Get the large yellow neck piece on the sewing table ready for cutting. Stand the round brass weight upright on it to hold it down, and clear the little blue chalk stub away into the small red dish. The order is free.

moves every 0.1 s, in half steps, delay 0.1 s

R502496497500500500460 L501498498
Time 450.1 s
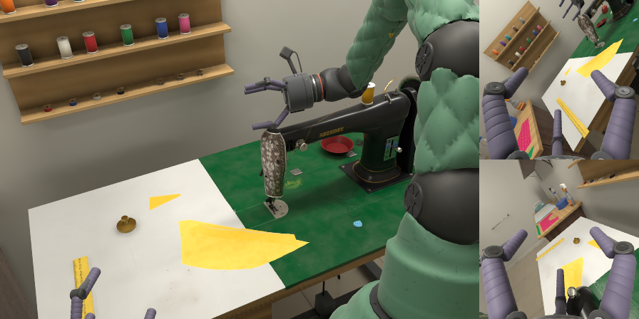C536 R497621475401512489489503599102e571544432 L447631350513507599594529485102e465548261

R495488497502500497460
R486476496503502492460
R470468495505504482500
R451468492505506470460
R434476491507508459460
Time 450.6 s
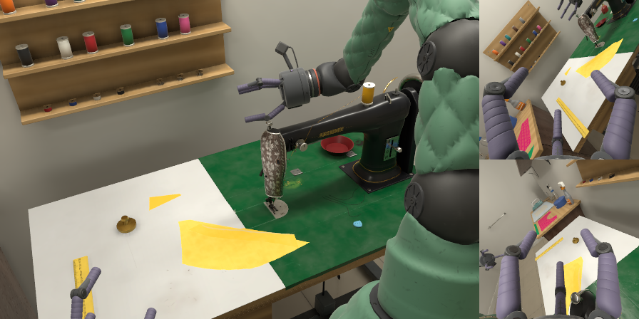C536 R493618475402519490491503600062e569538428 L447631351513507599594529485102e465548261

R423488491509510453473 L502496497
R418502490510512452500
R416510491511512450500
R413516491511514450500
R411520490511514450500
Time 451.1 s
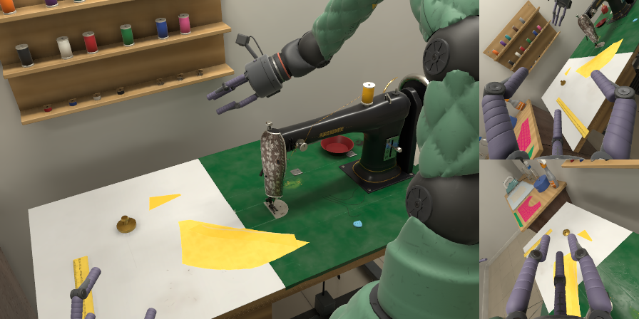C536 R479619474412547497497500600035e565531420 L447631350513507599594529485102e465548261

R411524490512514453500
R414526490511512457500
R418530490508512462500
R422532492506510468500
R423548491500510474500
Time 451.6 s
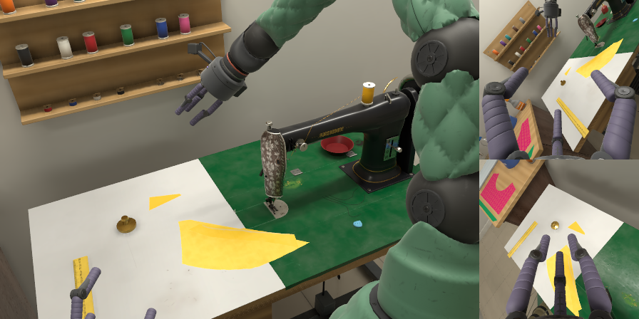C536 R462625472430571507503494600035e556529418 L447631350513507599594529485102e465548261

R420572487491508480500
R423598483483506489500
R431618482474502500500
R440630478467502507500
R447636475464502512500
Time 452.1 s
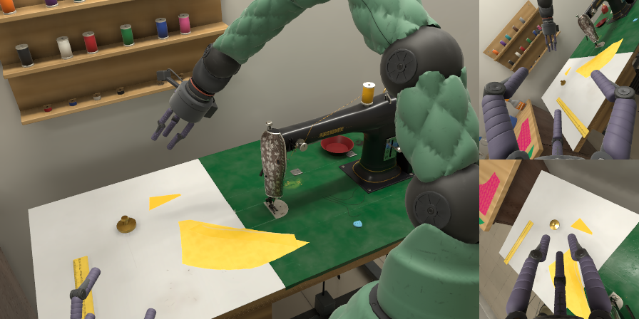C536 R445644470437578501507505600035e538541428 L447631350513507599594529485102e465548261

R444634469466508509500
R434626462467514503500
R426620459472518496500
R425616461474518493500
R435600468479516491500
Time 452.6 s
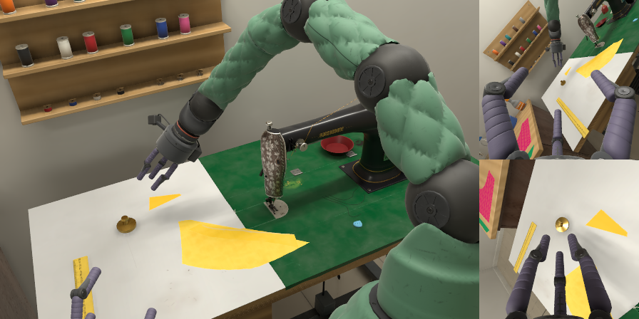C536 R432669463436576489514526595035e524562435 L447631350513507599594529485102e465548261

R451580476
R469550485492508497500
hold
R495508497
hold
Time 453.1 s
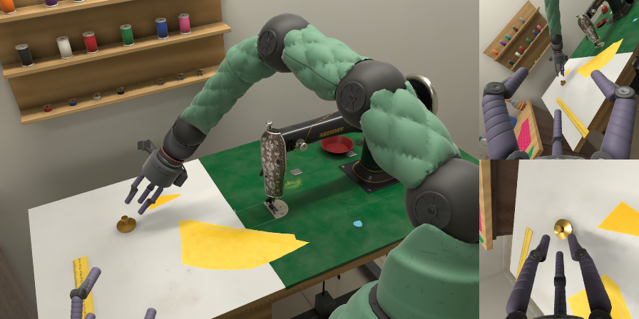C536 R426680461438577487520532593035e517571435 L447631350513507599594529485102e465548261

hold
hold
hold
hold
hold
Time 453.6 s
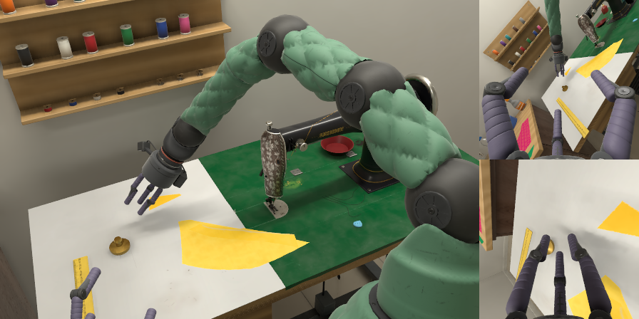C536 R426681461438577487520532593035e517572435 L447631350513507599594529485102e465548261

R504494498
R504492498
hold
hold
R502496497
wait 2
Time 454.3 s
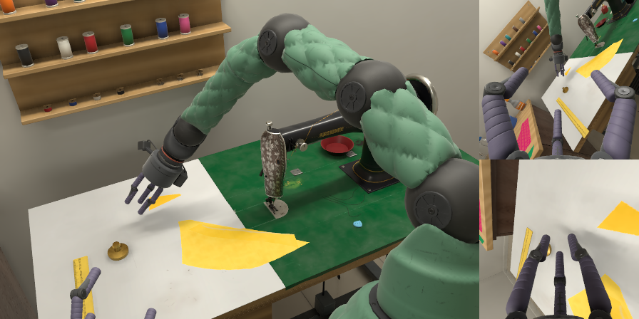C536 R426680461438577487520532593035e517571435 L447631350513507599594529485102e465548261

R501492477
R498488451500498500500
R495490411
R494494387501498498500
R494500384
R496506402501498498500
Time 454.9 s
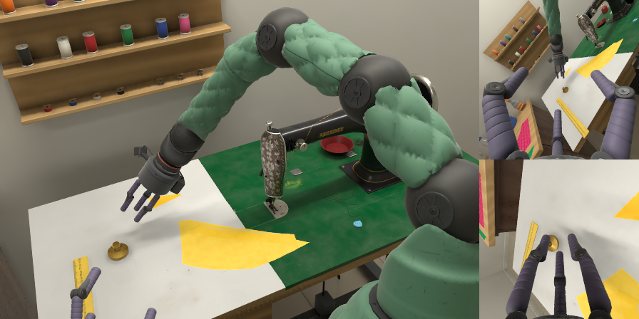C536 R425679450438577487520532593035e516567432 L447631350513507599594529485102e465548261

R501506436
R501504465
hold
hold
hold
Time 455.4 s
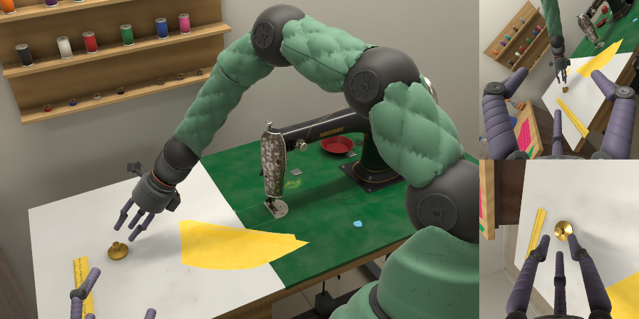C536 R424681438438578487519531593035e514565427 L447631350513507599594529485102e465548261

hold
hold
R492506497
R482518495
R468534491
R462544489
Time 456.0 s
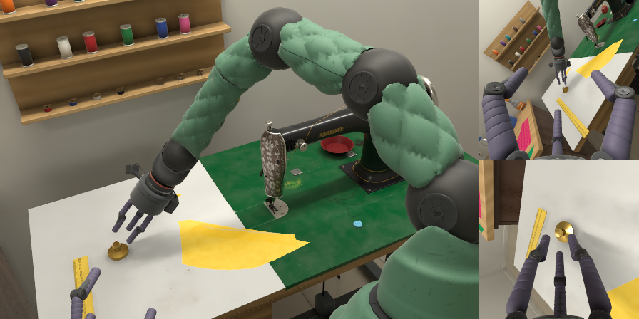C536 R423682437439578486519531593035e513566427 L447631350513507599594529485102e465548261

R463544491
R469540492
R482526495
R491514496
hold
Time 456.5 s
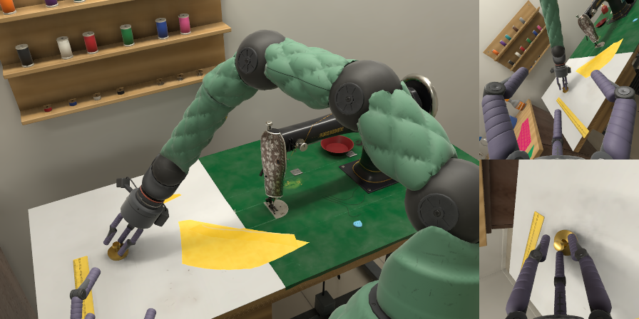C536 R416690436439578486519531593035e507575427 L447631350513507599594529485102e465548261

hold
hold
R501500498500500500466
hold
hold
hold
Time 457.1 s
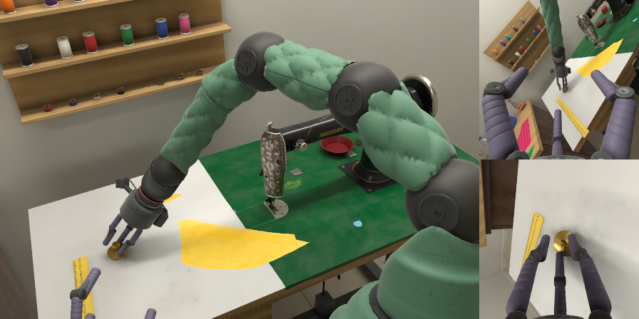C536 R416691436439578486519531593035e507576427 L447631350513507599594529485102e465548261

hold
hold
hold
R504498498
hold
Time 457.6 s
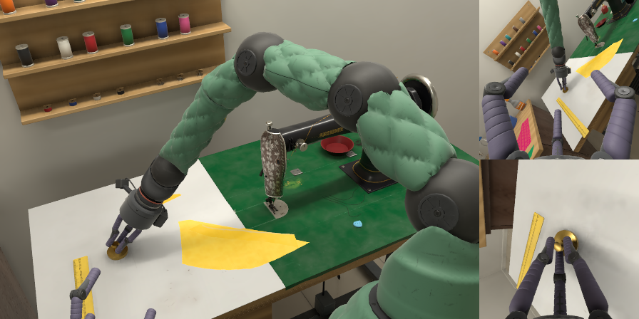C536 R416691436438578486519531593018e507576427 L447631350513507599594529485102e465548261

hold
R508480498
R518462498
R544440498
R569430497500502500500
R580440494
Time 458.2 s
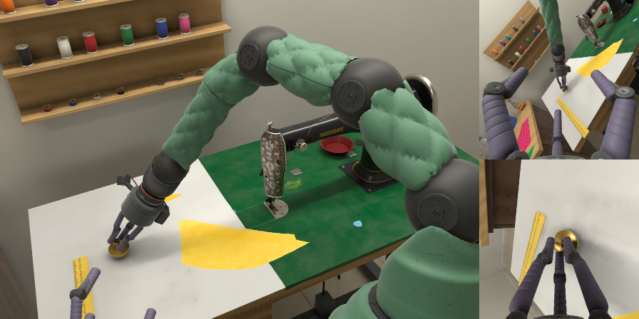C536 R418687436439578487519531593018e509572427 L447631350513507599594529485102e465548261

R573454494
R551472495
hold
hold
hold
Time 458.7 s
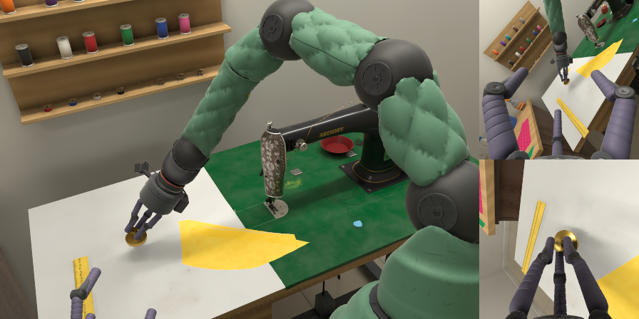C536 R430679435439578487520531593018e518562426 L447631350513507599594529485102e465548261

hold
R518490498
R535486497499502502500
R571478493
R601474494500504500500
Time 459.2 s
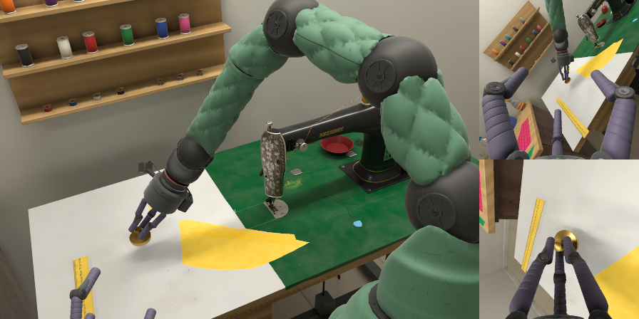C536 R433678435438578487520532593018e520561426 L447631350513507599594529485102e465548261

R630476491500504500500
R644484491500506500500
R651498488500506500500
R652512486500506500500
R648524484
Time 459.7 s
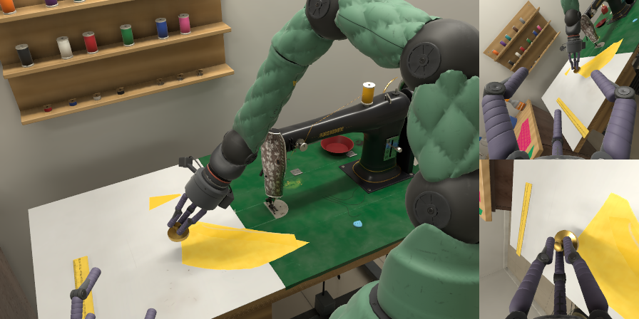C536 R461676434438577490524532592018e540553423 L447631350513507599594529485102e465548261

R641534484500504500500
R619544486
R590552489
R555554493
R529552495
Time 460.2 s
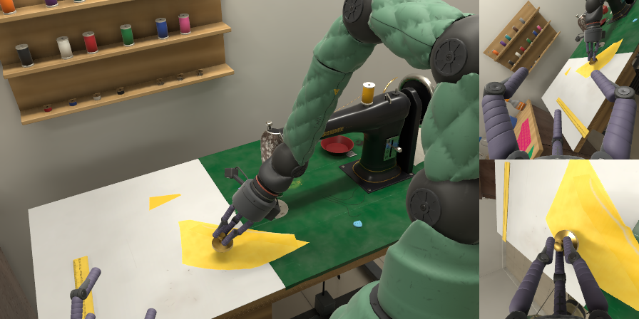C536 R481684432437577491526532591018e550555422 L447631350513507599594529485102e465548261

R512540496
R507526497
R504512498
hold
R503498499500502500500
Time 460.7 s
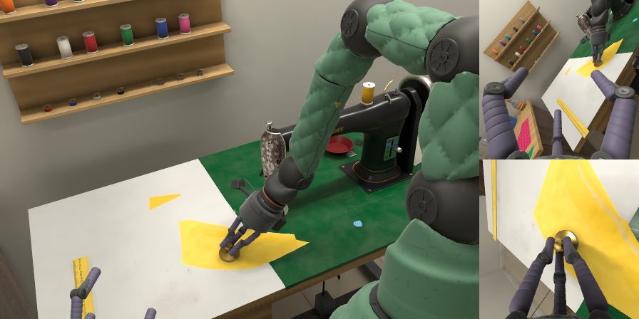C536 R484691431437577491526532591018e550561424 L447631350513507599594529485102e465548261

hold
hold
R501498498
R501498498500500500517
hold
hold
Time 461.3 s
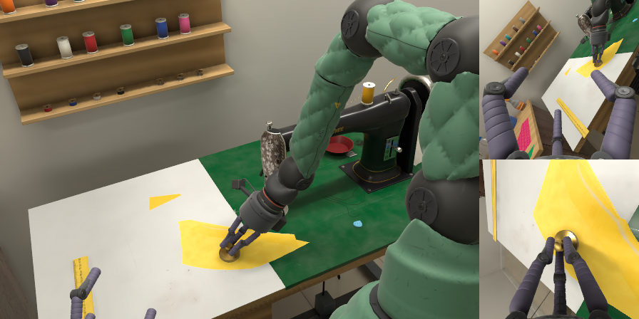C536 R484691431437577491526532591018e550562424 L447631350513507599594529485102e465548261

hold
hold
hold
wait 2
R513484499500500500510
R523468501503500499500
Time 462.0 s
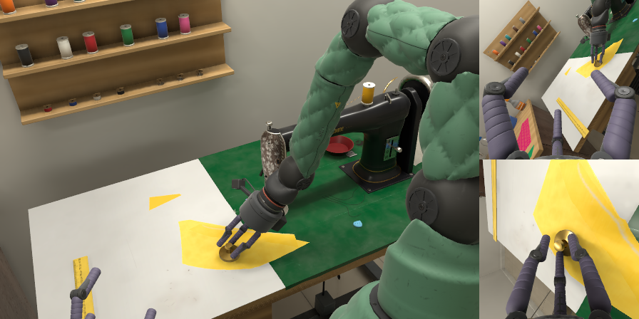C536 R484690431437577491526532591035e550561423 L447631350513507599594529485102e465548261

R540440504511498498500
R549418508522494495500
R558418509534490491500
R561430509542488487500
R561448509546486484500
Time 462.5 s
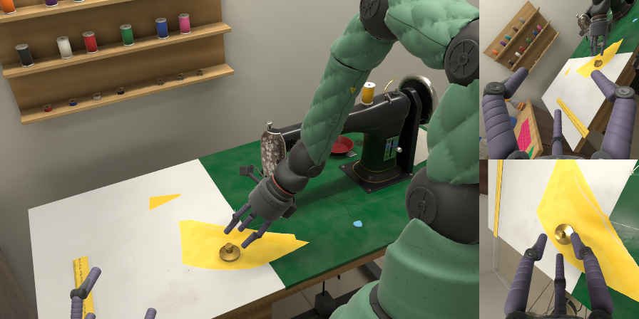C536 R491680433439579497525523594045e557551417 L447631350513507599594529485102e465548261

R560458510548486481500
R560468510547484478500
R561472513546484477500
R561476513545482474500
R561480516543482471500
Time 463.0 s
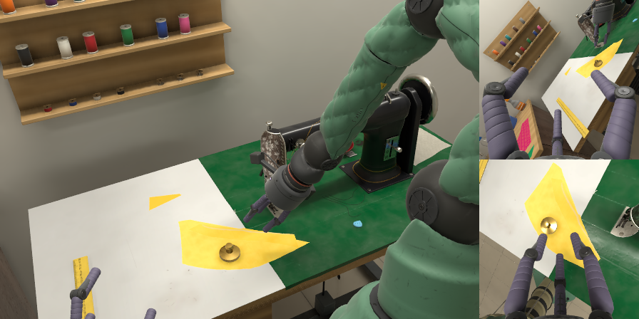C536 R502672435448584517516489598044e567545396 L447631350513507599594529485102e465548261

R561484516539482468500
R563486517537482464500
R565490518532482461500
R564494520527480458500
R565498521521480456500e501488506
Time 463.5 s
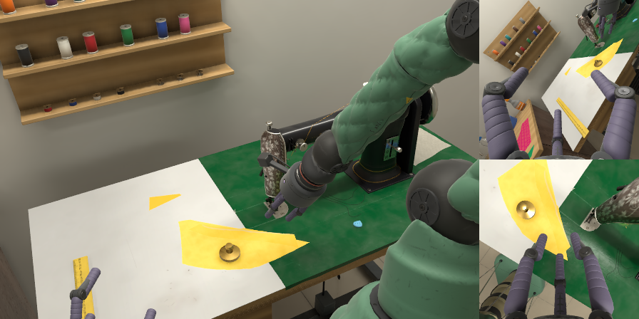C536 R515669438465587536496460592045e574547378 L447631350513507599594529485102e465548262

R567502522518478454500e491478532
R572504525510476454500
R573506528503472454500
R577508528495470456500
R580510528490468460500
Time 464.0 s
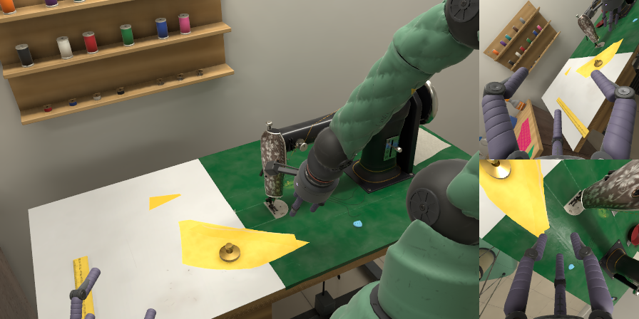C536 R527670442484590540472457586045e572542384 L447631350513507599594529485102e465548261

R581512526482464465500
R585514524479462470500
R583516523476460475500
R582518520474460478500
R579520518473460483500
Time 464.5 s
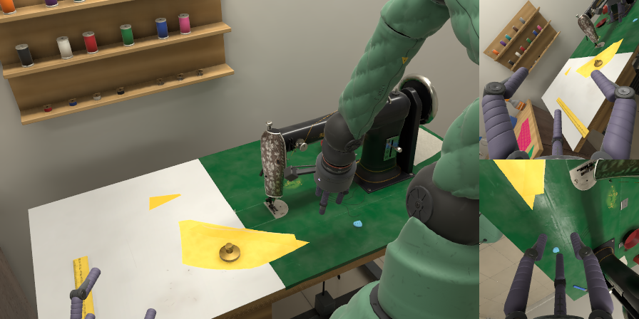C536 R542673447497596528444476579045e569535403 L447631350513507599594529485102e465548261

R576524516473458487500e511494600
R570528514475460491500
R562530511478460493500
R552534508482462495500
R542536505485464497500
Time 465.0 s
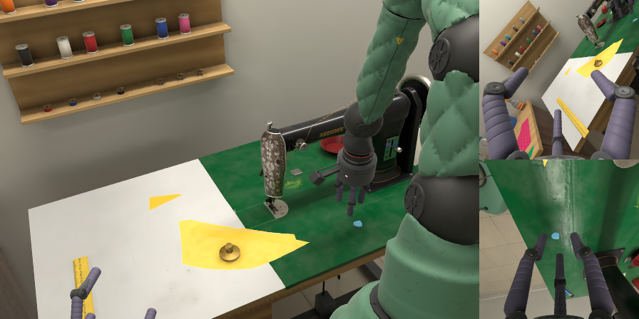C536 R557678450500600510423494563045e571534423 L447631350513507599594529485102e465548261

R530534505487468499500
R519528503491476499500
R511518502494484498500
R506508499
hold
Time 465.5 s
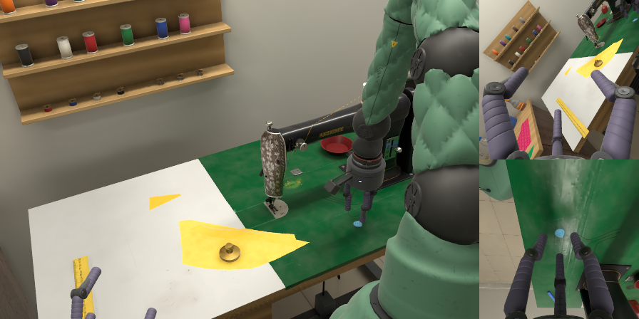C536 R562685451501600501412500547045e573539432 L447631350513507599594529485102e465548261

hold
hold
hold
R500506500
R497518501
R496536502
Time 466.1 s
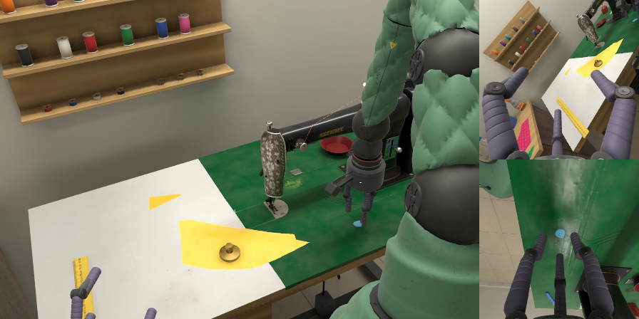C536 R562686451501600500411501546045e573540433 L447631350513507599594529485102e465548261

R496548502
R499548502
R501540498
R501524498
hold
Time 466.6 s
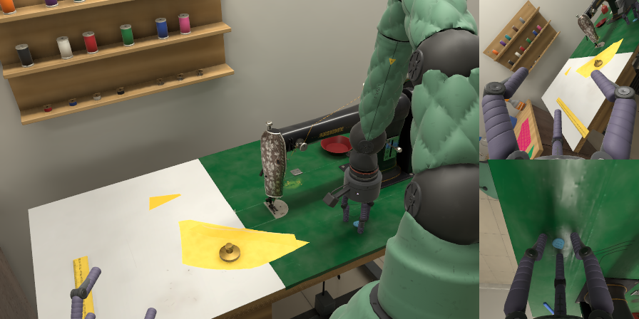C536 R562695452501600500411501546045e573547437 L447631350513507599594529485102e465548261

hold
hold
hold
R501502498500500500490
R501502498500500500490
R501502498500500500490
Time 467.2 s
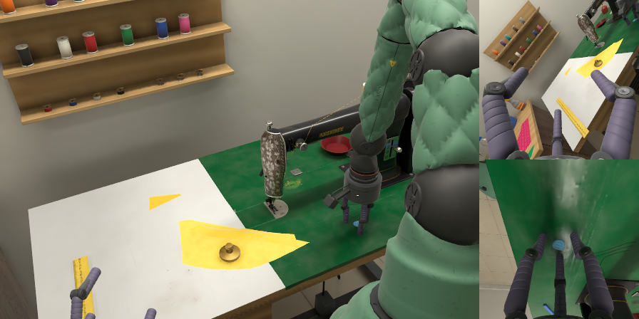C536 R562695452501600500411500546044e573548438 L447631350513507599594529485102e465548261

hold
R502504501500498500461
hold
hold
hold
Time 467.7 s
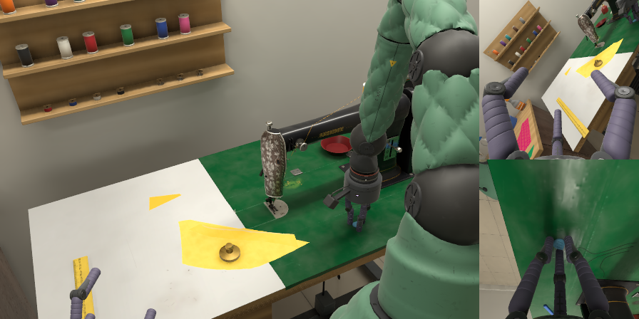C536 R562695451500600500411500546021e573548438 L447631350513507599594529485102e465548261

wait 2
R505482503505500496500
R504460505510500492500
R506424509518500488500
R507396507523500484500
R507394507522500484500
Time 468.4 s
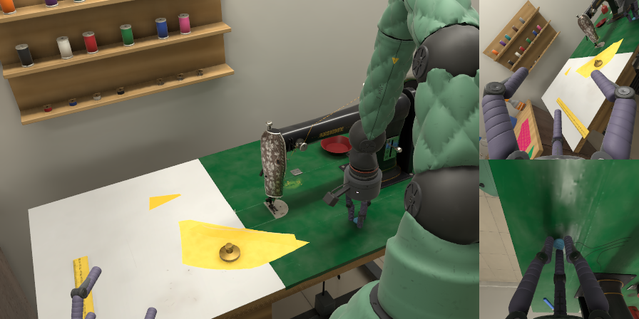C536 R562691452504600504411501546021e572545434 L447631351513508599594529485102e465548262

R506412506519500486500
R505444503
R503468502506500494500
R503486499
hold
